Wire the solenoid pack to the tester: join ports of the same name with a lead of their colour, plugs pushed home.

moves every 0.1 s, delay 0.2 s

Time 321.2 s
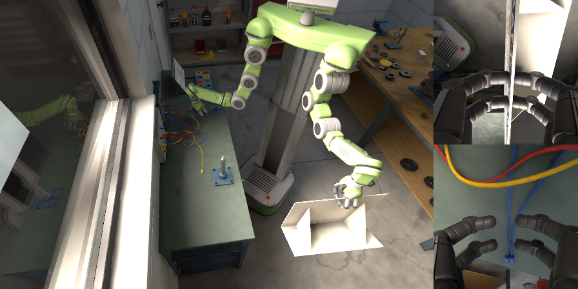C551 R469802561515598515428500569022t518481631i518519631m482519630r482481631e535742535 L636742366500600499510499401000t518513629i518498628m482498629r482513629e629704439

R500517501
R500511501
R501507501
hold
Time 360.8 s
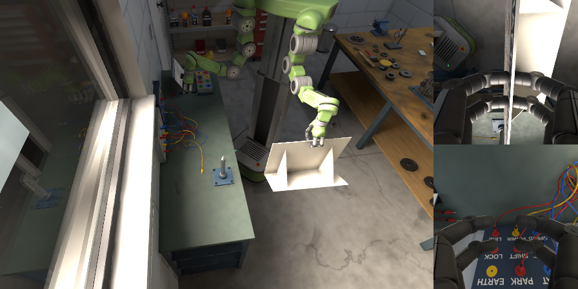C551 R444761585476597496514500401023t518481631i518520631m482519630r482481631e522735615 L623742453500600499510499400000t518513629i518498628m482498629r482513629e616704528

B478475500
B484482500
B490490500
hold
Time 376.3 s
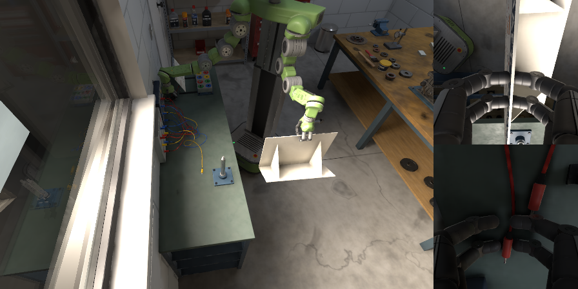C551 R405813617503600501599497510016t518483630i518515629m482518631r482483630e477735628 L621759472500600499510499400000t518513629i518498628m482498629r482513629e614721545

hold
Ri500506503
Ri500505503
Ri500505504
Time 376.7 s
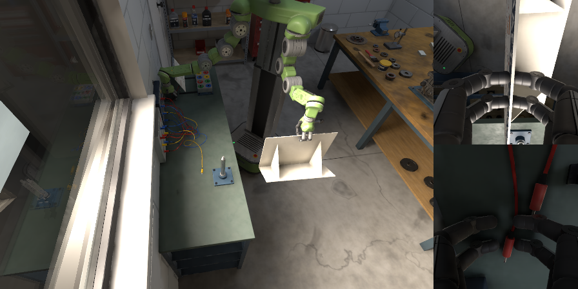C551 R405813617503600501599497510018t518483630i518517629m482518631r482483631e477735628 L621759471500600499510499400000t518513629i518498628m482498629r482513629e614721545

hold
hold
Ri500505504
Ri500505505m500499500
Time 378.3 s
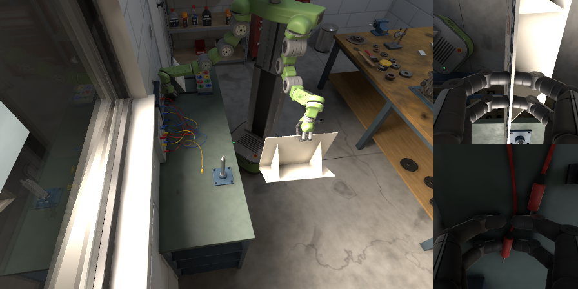C551 R405813617503600501599497510004t519494631i518515629m482515631r482487630e477735628 L621759471500600499510499400000t518513629i518498628m482498629r482513629e614721544

Rt500503500
Rt500503500
Rt500504496i500492497m500489494r500510495
Rt500512490i500480489m500477485r500522486 Lt500489493m500516487
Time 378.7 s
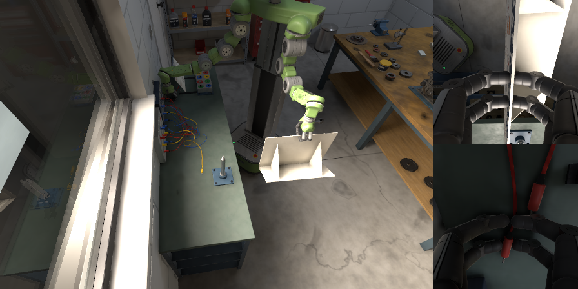C551 R405813617503600501599497510001t519498630i518515629m482515631r482487630e477735628 L621759471500600499510499400000t518513629i518498628m482498629r482513629e614721544

R501503501t500518483i500471479m500469475r500530475
Rm500469476r500530476
Ri500472480
Rt499517485r500529478
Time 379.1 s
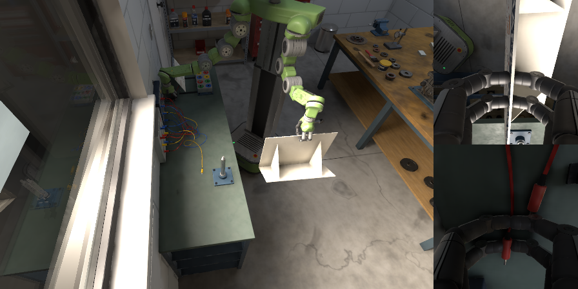C551 R405813617503600501599496510000t519501628i518511627m482512629r482490628e477735628 L621759471500600499510499400000t518513629i518498628m482498629r482513629e614721545

R501501500
R501500499i500472479
R501497496499500501500
R502494494m500469476
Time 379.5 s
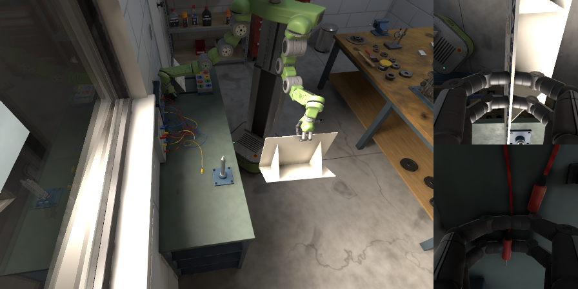C551 R405813617503600501599496510000t518501628i518511628m482512629r482491628e477735628 L621759472500600499510499400000t518513629i518498628m482498629r482513629e614721545

R502489492499501502500
R501484492
R502478492
R501472493500500501500
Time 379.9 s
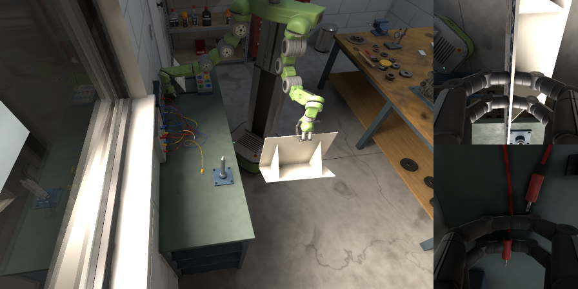C551 R405810614502600500600498509000t518501628i518511628m482512629r482491628e480736627 L621759471500600499510499400000t518513629i518498628m482498629r482513629e614721545

R501465495
R501460498500500501500
R500454499
R501451500
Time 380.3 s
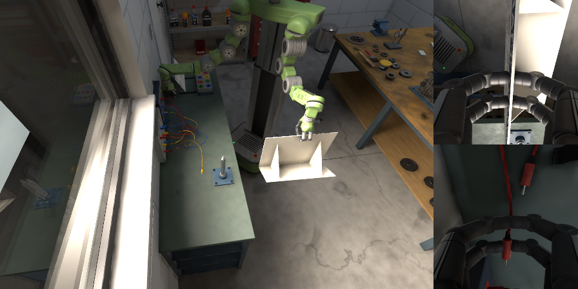C551 R405796611500600500600500509000t518501628i518511628m482512629r482491628e482735627 L621759471500600499510499400000t518513629i518498628m482498629r482513629e614721545

R500448501
R500448501
R501448501499500499500
R502447501497501499500
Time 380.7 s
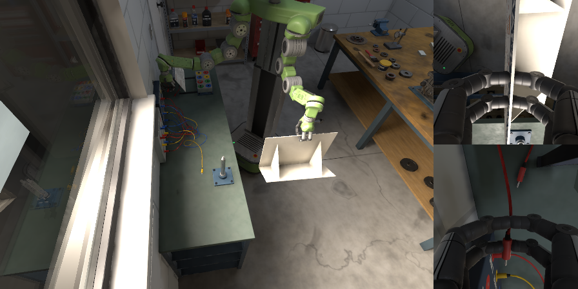C551 R405778611499600500600501509000t518501628i518511628m482512629r482491628e480729626 L621759472500600499510499400000t518513629i518498628m482498629r482513629e614721545

R503445503494502499500
R505443504489503499500
R509441505483504498500
R512440506478506498500
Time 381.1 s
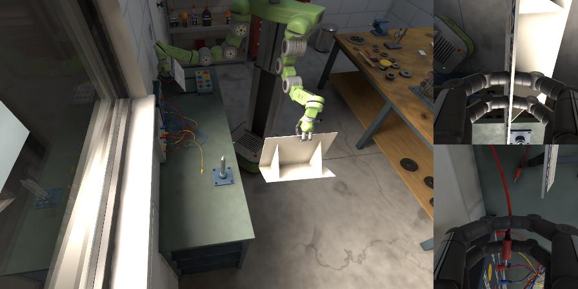C551 R406756611499600494600501507000t518501628i518511628m482512629r482491628e478718628 L621759471500600499510499400000t518513629i518498628m482498629r482513629e614721545

R514438506473507499500
R515437507470508500500
R515437507470509501500
R513437506472511501500e512489522
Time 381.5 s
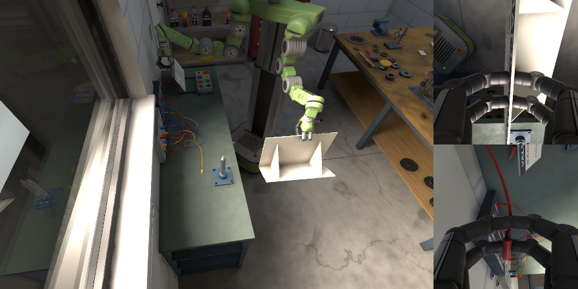C551 R411731612498593462600501498000t518501628i518511628m482512629r482491628e483705638 L621759472500600499510499400000t518513629i518498628m482498629r482513629e614721545

R510437505477514502500e508497518
R507436505481517503500
R505436504486521503500
R503434503490524503500
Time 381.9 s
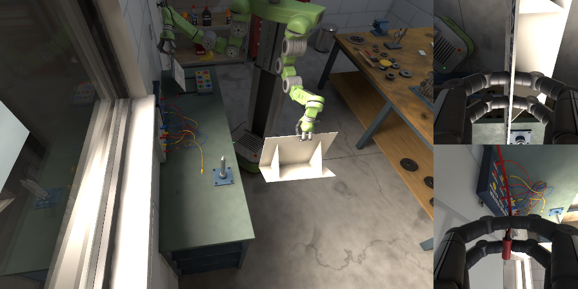C551 R415705613486574434598501480000t518501628i518511628m482512629r482491628e486704646 L621759472500600499510499400000t518513629i518498628m482498629r482513629e614722544

R502435503492525503500
R502435503493525503500
R501435503494526504500
R501435502495526505500
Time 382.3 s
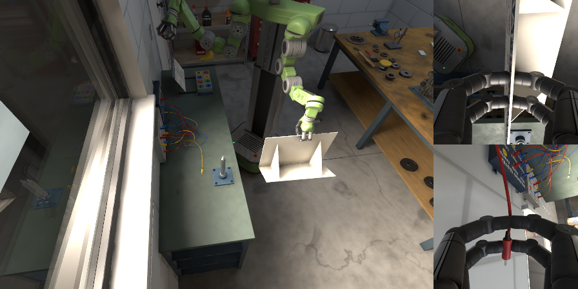C551 R415678614460563434586501449000t518501628i518511628m482512629r482491628e480702648 L621759472500600499510499400000t518513629i518498628m482498629r482513629e614722544

R501436502495526505500
R501438502495525505500
R501446502496522505500
R501456502497518504500
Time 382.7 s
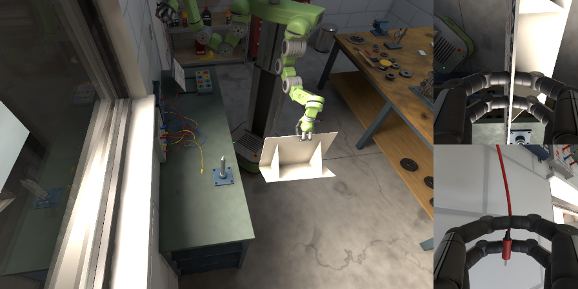C551 R414652615435556449562500421000t518501628i518511628m482512629r482491628e477688644 L621759472500600499510499400000t518513629i518498628m482498629r482513629e614722544

R501468502498514503500
R501478502499509503500
R501489502500505502500
hold
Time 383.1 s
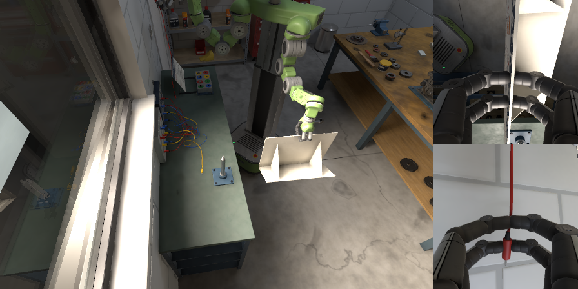C551 R414635616422551464541500409000t518501628i518511628m482512629r482491628e478678638 L621759471500600499510499400000t518513629i518498628m482498629r482513629e614722544

hold
hold
hold
R501499501
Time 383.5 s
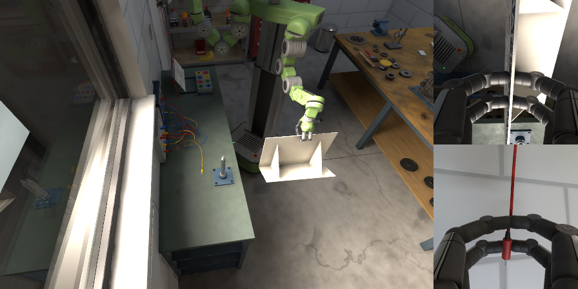C551 R413634616420550467539500408000t518501628i518511628m482512629r482491628e478678638 L621759472500600499510499400000t518513629i518498628m482498629r482513629e614722544

hold
hold
hold
hold
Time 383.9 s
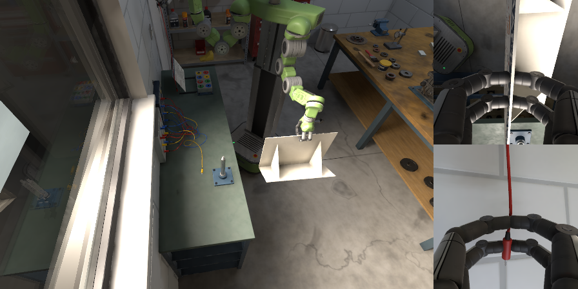C551 R413633616420550467539500408000t518501628i518511628m482512629r482491628e478677638 L621759471500600499510499400000t518513629i518498628m482498629r482513629e614722544

hold
hold
hold
hold
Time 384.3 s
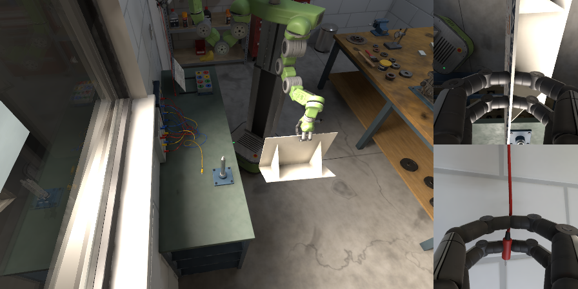C551 R413633616420550467539500408000t518501628i518511628m482512629r482491628e478677638 L621759472500600499510499400000t518513629i518498628m482498629r482513629e614722544

hold
hold
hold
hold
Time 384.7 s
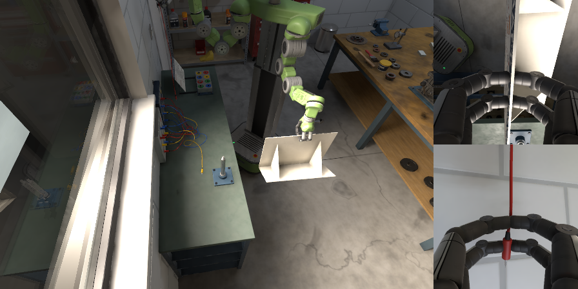C551 R413633616420550467539500408000t518501628i518511628m482512629r482491628e478677638 L621759472500600499510499400000t518513629i518498628m482498629r482513629e614722544

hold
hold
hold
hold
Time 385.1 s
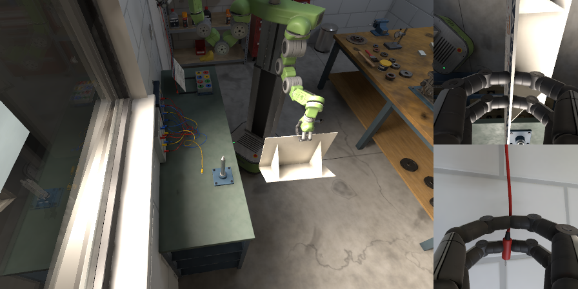C551 R413633616420550467539500408000t518501628i518511628m482512629r482491628e478677638 L621759472500600499510499400000t518513629i518498628m482498629r482513629e614722544

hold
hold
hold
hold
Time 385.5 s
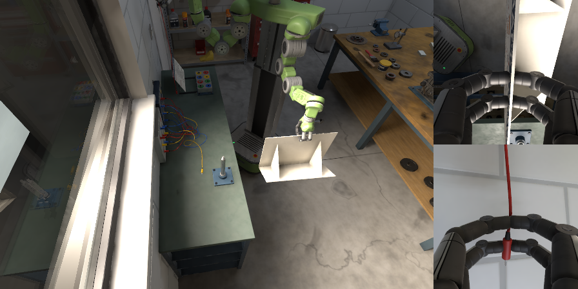C551 R413633616420550467539500408000t518501628i518511628m482512629r482491628e478677638 L621759472500600499510499400000t518513629i518498628m482498629r482513629e614722544

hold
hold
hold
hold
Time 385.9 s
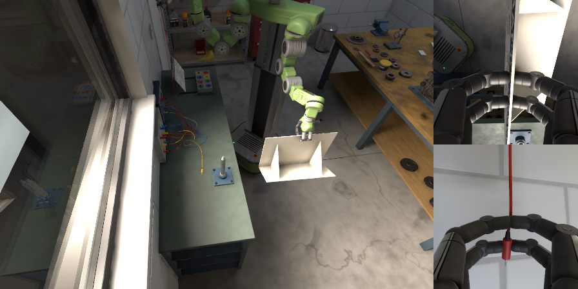C551 R413633616420550467539500408000t518501628i518511628m482512629r482491628e478677638 L621759472500600499510499400000t518513629i518498628m482498629r482513629e614722544

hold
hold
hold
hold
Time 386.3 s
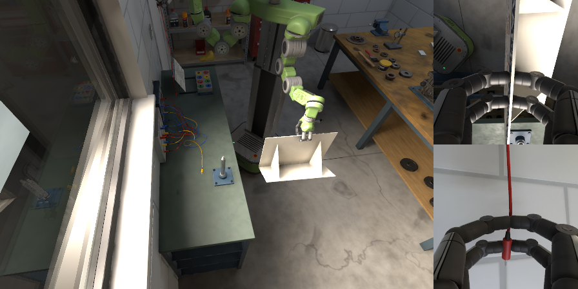C551 R413633616420550467539500408000t518501628i518511628m482512629r482491628e478677638 L621759472500600499510499400000t518513629i518498628m482498629r482513629e614722544

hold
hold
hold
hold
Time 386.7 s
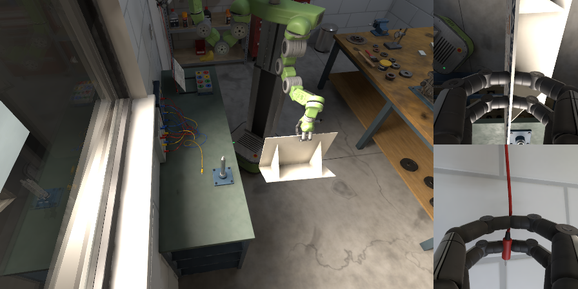C551 R413633616420550467539500408000t518501628i518511628m482512629r482491628e478677638 L621759472500600499510499400000t518513629i518498628m482498629r482513629e614722544

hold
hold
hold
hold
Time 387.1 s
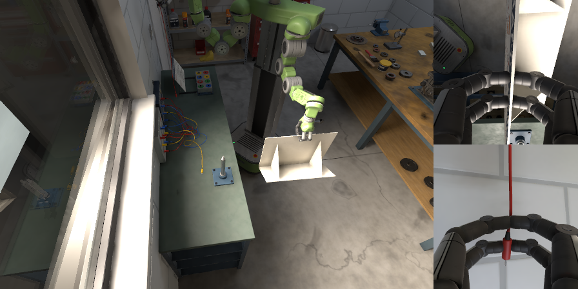C551 R413633616420550467539500408000t518501628i518511628m482512629r482491628e478677638 L621759472500600499510499400000t518513629i518498628m482498629r482513629e614722544

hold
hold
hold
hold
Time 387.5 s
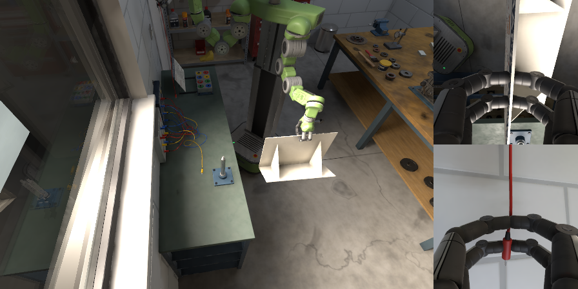C551 R413633616420550467539500408000t518501628i518511628m482512629r482491628e478677638 L621759472500600499510499400000t518513629i518498628m482498629r482513629e614722544

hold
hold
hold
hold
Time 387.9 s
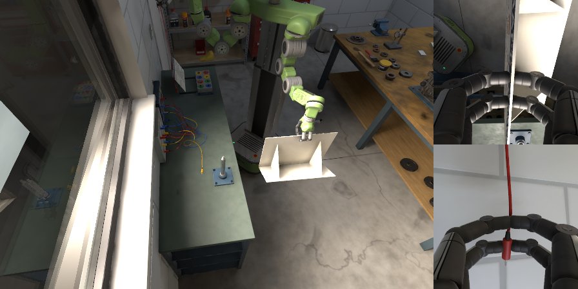C551 R413633616420550467539500408000t518501628i518511628m482512629r482491628e478677638 L621759472500600499510499400000t518513629i518498628m482498629r482513629e614722544

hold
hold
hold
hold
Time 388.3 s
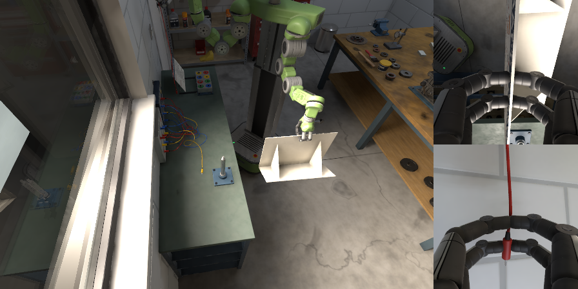C551 R413633616420550467539500408000t518501628i518511628m482512629r482491628e478677638 L621759472500600499510499400000t518513629i518498628m482498629r482513629e614722544

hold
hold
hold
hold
